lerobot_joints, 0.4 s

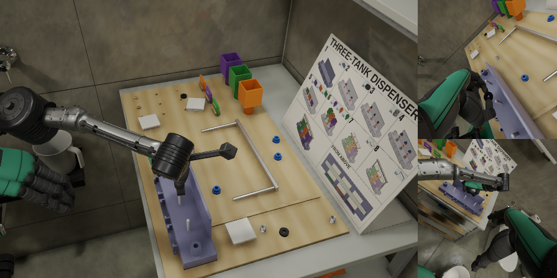R joints 138 47 -62 124 101 -112 79, 367 -111 281, 0 0 -100, 100 0 0, 96, tips 15 -12 123, 21 106 124, 4 106 125, -13 107 122, -28 104 102. L joints 125 -14 -109 34 90 -116 124, 622 6 106, 0 1 -100, -8 -100 -1, 8, tips 18 -30 107, 19 -61 108, 6 -45 64, -10 -42 58, -22 -41 52. Torso joints 132. Base. Camera 531 -517 729, 22 70 -68, 96 -29 0
{"right_j1.pos": 138.2, "right_j2.pos": 46.9, "right_j3.pos": -62.5, "right_j4.pos": 124.2, "right_j5.pos": 101.1, "right_j6.pos": -111.7, "right_j7.pos": 78.7, "right_grip.pos": 100, "right_thumb_x.pos": 14.9, "right_thumb_y.pos": -12.1, "right_thumb_z.pos": 123.1, "right_index_x.pos": 21.1, "right_index_y.pos": 105.7, "right_index_z.pos": 124.2, "right_middle_x.pos": 3.9, "right_middle_y.pos": 106.4, "right_middle_z.pos": 125.3, "right_ring_x.pos": -12.6, "right_ring_y.pos": 106.7, "right_ring_z.pos": 121.6, "right_little_x.pos": -28.2, "right_little_y.pos": 104.4, "right_little_z.pos": 102.2, "left_j1.pos": 124.9, "left_j2.pos": -14.5, "left_j3.pos": -109.5, "left_j4.pos": 34.3, "left_j5.pos": 89.8, "left_j6.pos": -115.5, "left_j7.pos": 124.1, "left_grip.pos": 8, "left_thumb_x.pos": 17.9, "left_thumb_y.pos": -30.5, "left_thumb_z.pos": 106.9, "left_index_x.pos": 18.5, "left_index_y.pos": -61.4, "left_index_z.pos": 108.2, "left_middle_x.pos": 6.5, "left_middle_y.pos": -44.7, "left_middle_z.pos": 64.3, "left_ring_x.pos": -10.5, "left_ring_y.pos": -41.7, "left_ring_z.pos": 57.6, "left_little_x.pos": -21.6, "left_little_y.pos": -40.9, "left_little_z.pos": 52.0, "t1.pos": 132.0, "forward.pos": 0.0, "left.pos": 0.0, "turn_left.pos": 0.0}

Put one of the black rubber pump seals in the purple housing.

{"right_j1.pos": 138.2, "right_j2.pos": 46.9, "right_j3.pos": -62.5, "right_j4.pos": 124.3, "right_j5.pos": 101.1, "right_j6.pos": -111.6, "right_j7.pos": 78.7, "right_grip.pos": 100, "right_thumb_x.pos": 14.9, "right_thumb_y.pos": -12.0, "right_thumb_z.pos": 123.1, "right_index_x.pos": 21.1, "right_index_y.pos": 105.6, "right_index_z.pos": 124.3, "right_middle_x.pos": 3.9, "right_middle_y.pos": 106.3, "right_middle_z.pos": 125.3, "right_ring_x.pos": -12.6, "right_ring_y.pos": 106.7, "right_ring_z.pos": 121.6, "right_little_x.pos": -28.2, "right_little_y.pos": 104.3, "right_little_z.pos": 102.2, "left_j1.pos": 120.9, "left_j2.pos": -13.2, "left_j3.pos": -104.9, "left_j4.pos": 36.9, "left_j5.pos": 84.1, "left_j6.pos": -115.4, "left_j7.pos": 127.0, "left_grip.pos": 0, "left_thumb_x.pos": 17.6, "left_thumb_y.pos": -33.6, "left_thumb_z.pos": 105.3, "left_index_x.pos": 19.2, "left_index_y.pos": -56.5, "left_index_z.pos": 105.7, "left_middle_x.pos": 6.5, "left_middle_y.pos": -44.7, "left_middle_z.pos": 64.2, "left_ring_x.pos": -10.6, "left_ring_y.pos": -41.9, "left_ring_z.pos": 57.3, "left_little_x.pos": -21.0, "left_little_y.pos": -40.5, "left_little_z.pos": 52.2, "t1.pos": 132.4, "forward.pos": 0.0, "left.pos": 0.0, "turn_left.pos": 0.0}
